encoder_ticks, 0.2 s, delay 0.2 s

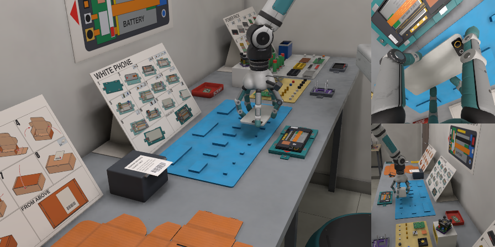R joints -14 28 119 -1 33 34, 502 106 73, 0 -1 -100, 94 -33 1, 83, tips 0 -50 147, 97 -31 142, 29 40 146, -28 40 146, -90 -29 144. Torso joints 705. Base. Camera 519 1361 576, 16 -90 -39, -99 -15 -6
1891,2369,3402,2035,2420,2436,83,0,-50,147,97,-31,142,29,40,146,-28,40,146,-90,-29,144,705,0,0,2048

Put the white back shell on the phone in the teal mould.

1795,2329,3474,2045,2389,2518,68,0,-42,145,100,-33,140,27,34,145,-26,34,145,-90,-29,145,705,0,0,2048
